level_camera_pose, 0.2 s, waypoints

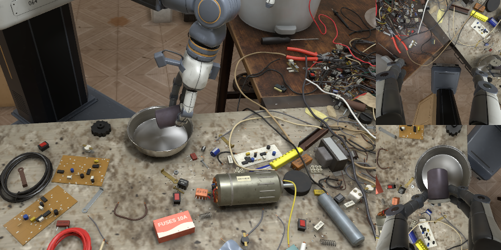R 0 522 594, -25 97 -5, -9 2 100, 36, tips 0 -27 145, 12 26 146, -12 27 147. L 232 332 801, 0 100 0, -61 0 -79, 126, tips 0 75 145, 12 -74 147, -12 -74 147. Camera 617, 2 69 73, 100 -4 0
R500630399475597495491502600036t500500500i500500500m500500500 L558583450500600500439500421126t500500500i500500500m500500500

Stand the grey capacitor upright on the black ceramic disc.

R511625393496600495495504600022t500521492i500483495m500481495
